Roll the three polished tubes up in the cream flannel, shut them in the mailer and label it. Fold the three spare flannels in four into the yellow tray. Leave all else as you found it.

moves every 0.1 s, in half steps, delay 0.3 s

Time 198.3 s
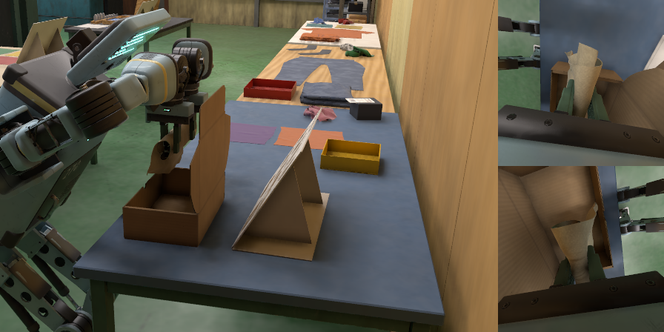C520 R452623608499600501403499523020e423578536 L461624640500600500597500477020e459582715

B500490500
B500489501
B500489501
B500490500
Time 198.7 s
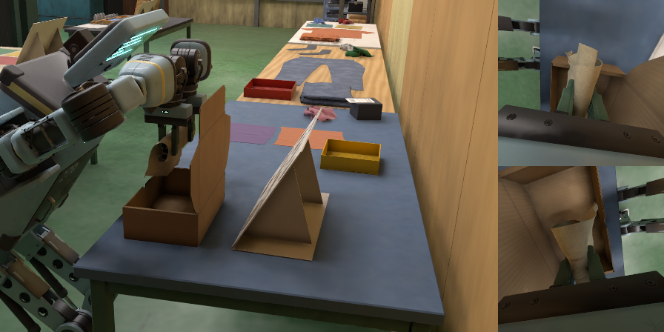C520 R451623604499600501403499523020e422578532 L460624635500600500597500477020e458582711

B500490500
B500490500
B500490500
B500491500
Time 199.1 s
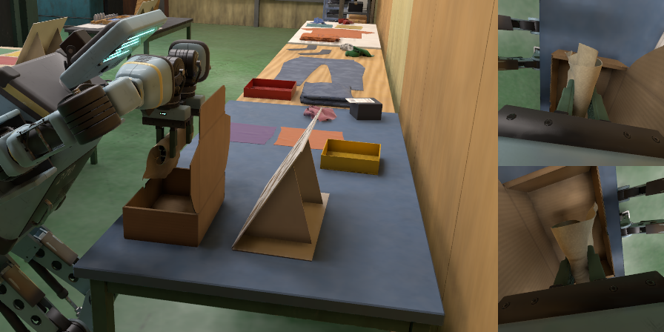C520 R451623599499600501403499523020e422578527 L459624631500600500597500477020e457582706

B500491500
B500492500
B500492500
B500493500
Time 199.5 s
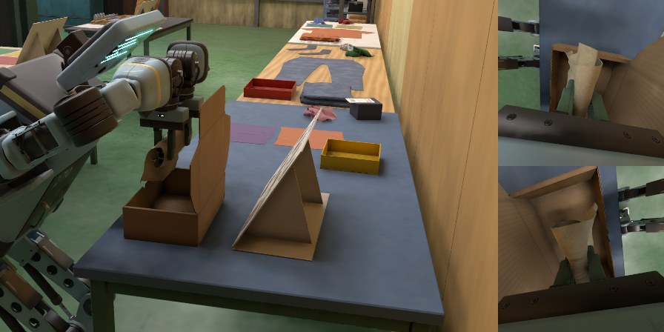C520 R450623595499600501403499523020e421578523 L459624627500600500597500477020e457582702

B500494500
B499495500
B499495500
B500496500
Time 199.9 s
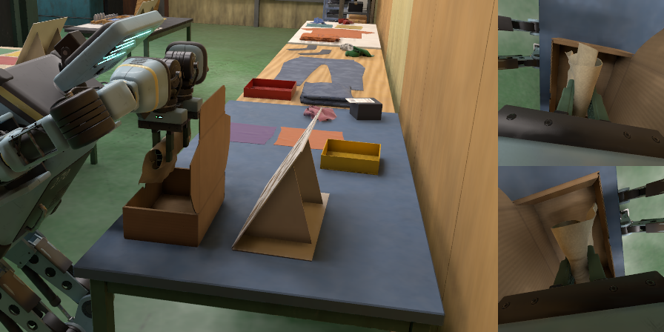C520 R450623592499600501403499523020e421578520 L458624623500600500597500477020e456582699

B500497500
hold
hold
hold
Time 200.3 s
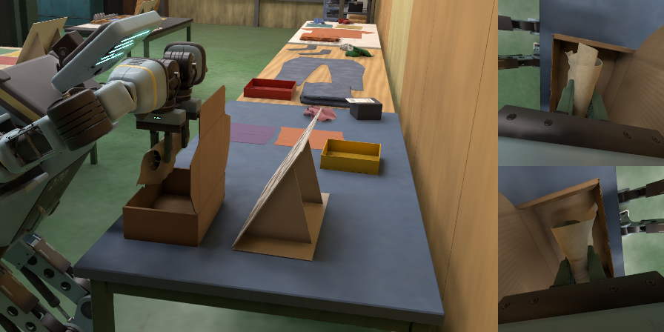C520 R449623590499600501403499523020e420578518 L457624621500600500597500477020e456582697

hold
hold
R500500500500500500500 L500500500500500500500
hold
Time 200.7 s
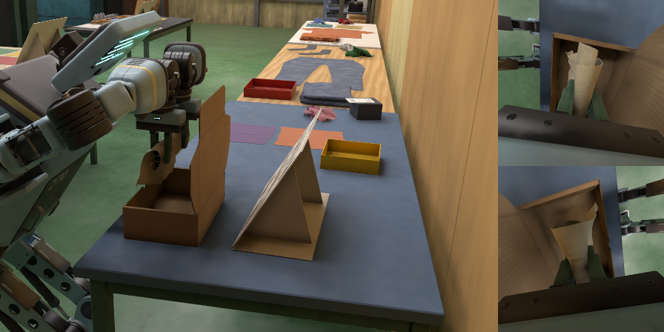C520 R449623590499600501403499523020e420578518 L457624621500600500597500477020e456582697

hold
hold
hold
hold
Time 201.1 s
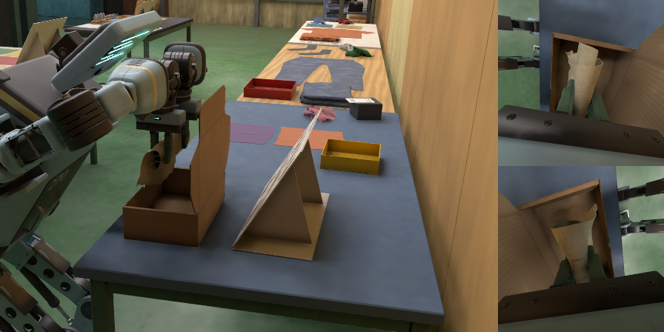C520 R449623590499600501403499522020e420578518 L457624621501600500597499478020e456582697

hold
hold
hold
R509506490499498496500 L507506493499500496500
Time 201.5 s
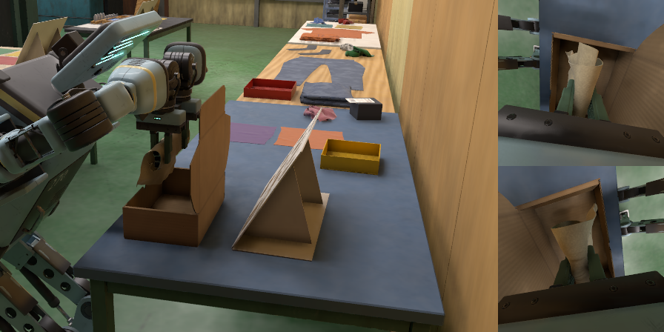C520 R449623590499600501403499522020e420578518 L457624621501600500597499478020e456582697

R517512483499498492500 L514512484499498492500
R519518481498498490500 L515516481499498492500
R519520483498496490500 L514520484499498492500
R518522487496496490500 L515522490497496492500
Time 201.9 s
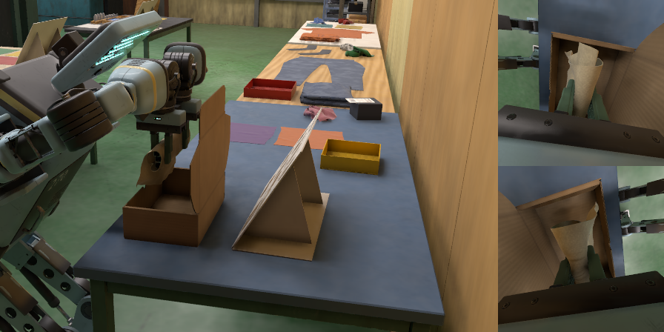C520 R450624589501600500402501522020e420579517 L459625620503600499598497478020e456582696

R517522491496498490500 L513524492497498492500
R515526495499498492500 L513526496499498492500
R513530496499498494500 L512528496499498494500
R512532498499500494500e504510497 L512532498499500494500
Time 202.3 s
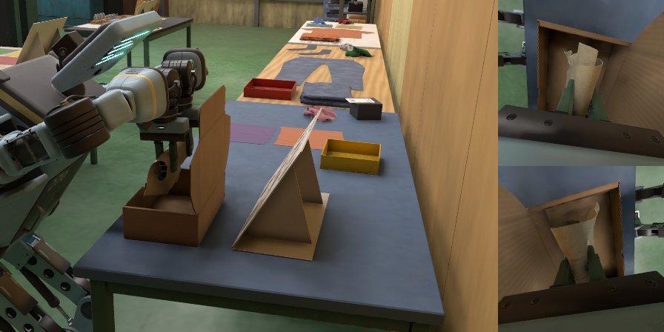C520 R454629585508600499402508519020e420582515 L462630617509600498598491481020e457584694

R512536498499500494500e502506498 L512536498497500494500
R510540498499498494500e504512497 L510538498497500494500
R508538499499498494500 L508538499499500496500
R506524499499500496500 L504522499500500498500
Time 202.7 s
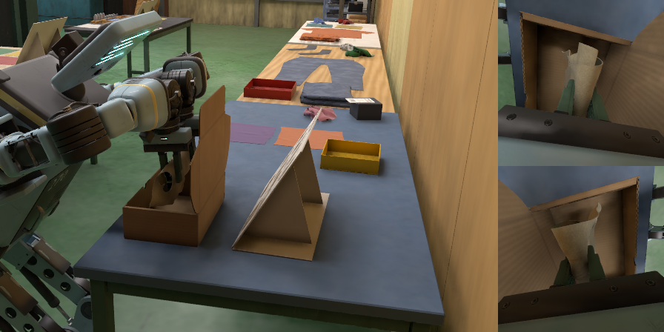C520 R457636585513599498403513519020e420584514 L465637616514599497597485481020e458587695

L502506500
Le498494500
hold
hold
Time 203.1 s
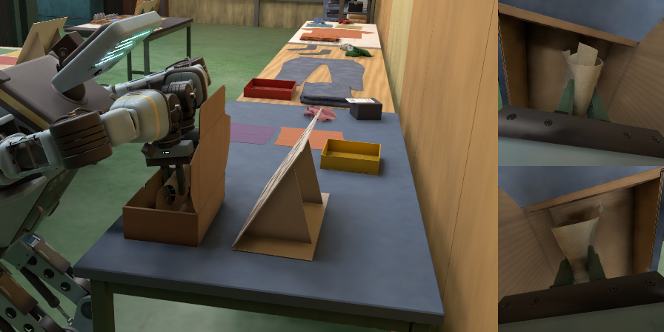C520 R459642584516599498403516518020e421586514 L466643616517598497597482482020e459589695

hold
R500508500 L500508500
R502518500 L502518500
R502522500 L502522500
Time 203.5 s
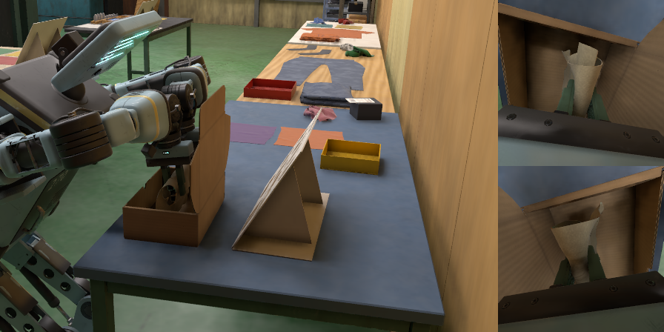C520 R459642584516599498403516518020e421586514 L466643616517598497597482482020e459589695

R500520500 L500518500
R498514500 L496514501
R494510501500500502500 L494510501500500502500
R488510502 L488508502501500504500
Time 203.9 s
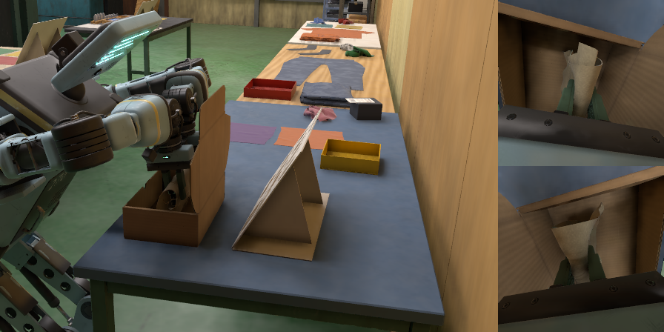C520 R460646584516599498403516518020e422589513 L467647616517598497597482482020e460591695

R484510503500500502500 L484508503501500504500
R484508503500500502500 L482508503499500504500
R484508503501500504500 L483508505499500506500
R484510503 L485510505501500506500
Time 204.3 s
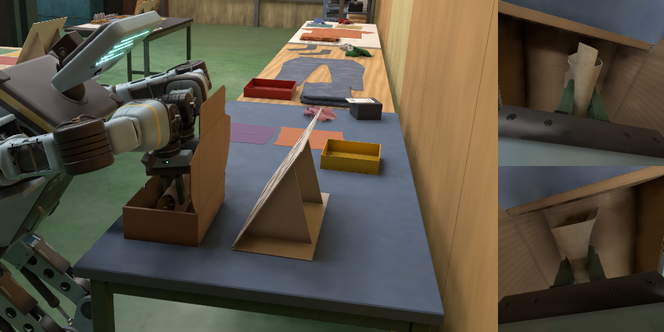C520 R458649585515599498403515518020e422590513 L465650616516599497597484482020e460592694

R484510503501500504500 L485510505501500506500
R484510503 L484510503
R484510503501500504500 L485510505501500504500
R482512503501500504500 L483512505501500506500
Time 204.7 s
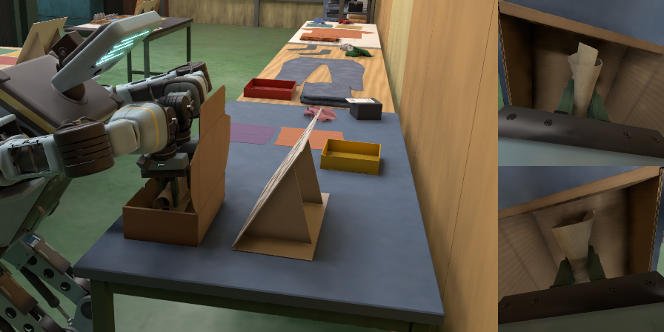C520 R454651585512599498402512518020e423591513 L461652617513599497597487482020e460594695

R484510503501500504500 L485510505501500506500e500502502
R490506500 L490506502e498494500
Le500500498
hold
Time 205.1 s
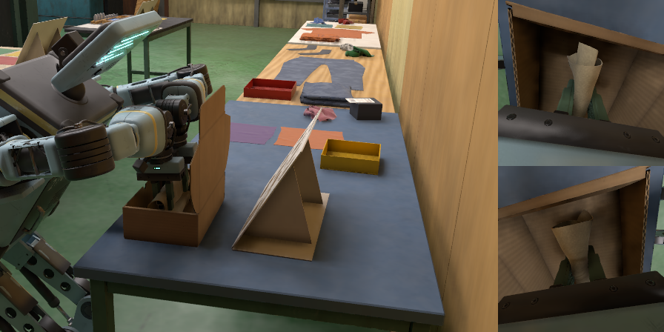C520 R451654586509600499402509519020e423592513 L458655618510600498598490481020e461595695

L500498502
hold
hold
R506486497499498494500 L506486499499500496500
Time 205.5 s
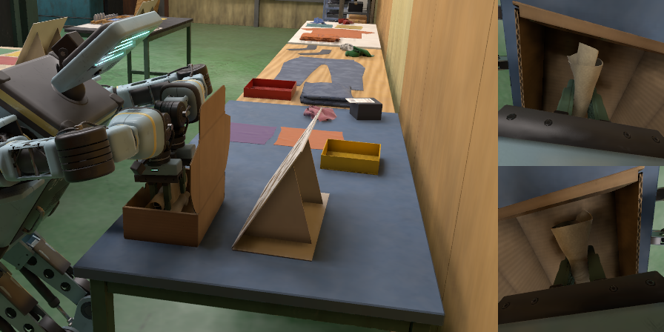C520 R450654586508600499402508519020e423593513 L457655618509600498598491481020e461595695

R513472496498498488500e490474502 L514472498498500490500
R516466497498500486500e490472502 L516466497496500488500
R516468497496500487500 L516468499496500488500
R518472497496500487500 L518472497498500488500
R517476495498500486500 L518474497498500488500
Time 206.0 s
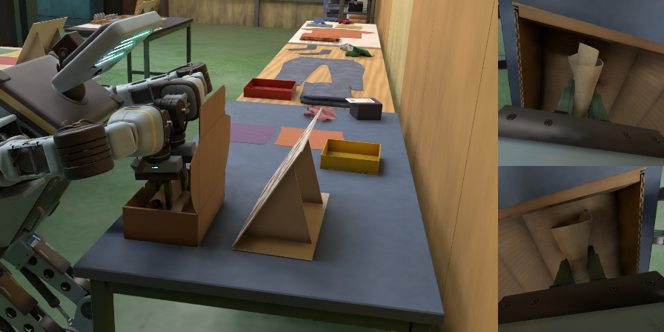C520 R452651586513599498403513518020e422589513 L459651617514599497597486482020e460592695

R517480495498500488500 L517478495498500488500
R517484495498500488500 L518482497498500488500
R522486496497500484500 L522486496496500487500
R525488494495500483500 L526488496495500485500
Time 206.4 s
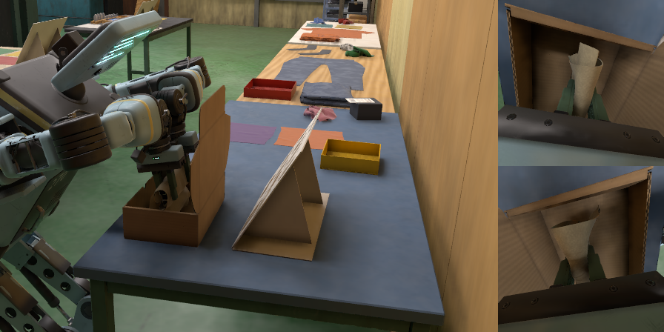C520 R455645585522597496404523518020e421586513 L462646617523597495595476482020e459588695

R527490494495500481500 L528490496495500483500
R527490494497500480500 L528490496497500482500e494486499
R527492494497498482500e496494501 L528490496497500482500
R525492494497498482500e496492501 L525490494495500483500
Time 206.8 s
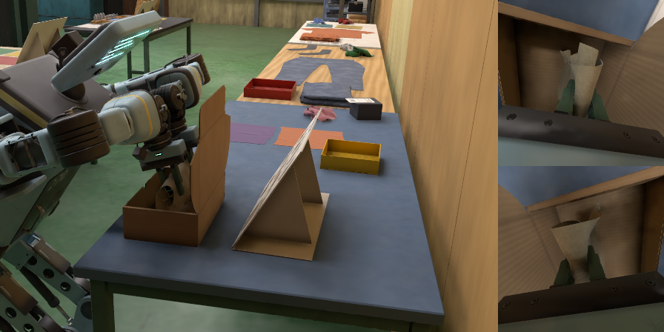C520 R460642584533594494407534517019e420585513 L468643616534594493592465483020e458587696

R522494496497500480500 L522492496495500483500
R516496497497500482500 L518496497495500485500
R510500498498500488500 L510500498498500490500
R504506499 L504506499
